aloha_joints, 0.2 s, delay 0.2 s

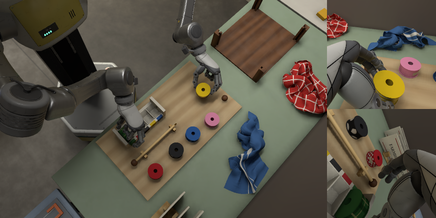R joints 105 28 -118 122 57 -87 111, 570 -74 109, 2 -52 -85, 100 2 1, 78, tips 11 4 134, 26 98 136, 7 98 136, -11 43 70. L joints 30 73 -62 117 4 -40 129, 629 292 69, 32 -53 -79, -89 -45 -6, 53, tips 13 -15 134, 26 -85 135, 7 -83 135, -11 -46 60. Torso joints 754. Base. Camera 849 -164 1093, -25 24 -94, 69 72 0
[0.532, 1.271, -1.076, 2.050, 0.075, -0.697, 2.250, 0.51, 0.013, -0.015, 0.134, 0.026, -0.085, 0.135, 0.007, -0.083, 0.135, -0.011, -0.046, 0.060, 1.826, 0.491, -2.064, 2.128, 0.997, -1.521, 1.946, 0.75, 0.011, 0.004, 0.134, 0.026, 0.098, 0.136, 0.007, 0.098, 0.136, -0.011, 0.043, 0.070, 0.754, 0.000, 0.000, 0.000]

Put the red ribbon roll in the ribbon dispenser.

[0.833, 1.204, -1.280, 2.235, 0.266, -1.138, 2.020, 0.37, 0.013, -0.031, 0.132, 0.025, -0.076, 0.134, 0.007, -0.076, 0.133, -0.011, -0.045, 0.061, 1.758, 0.724, -2.020, 2.122, 0.822, -1.215, 1.891, 0.75, 0.011, 0.004, 0.134, 0.026, 0.098, 0.136, 0.007, 0.098, 0.136, -0.011, 0.043, 0.071, 0.754, 0.000, 0.000, 0.000]
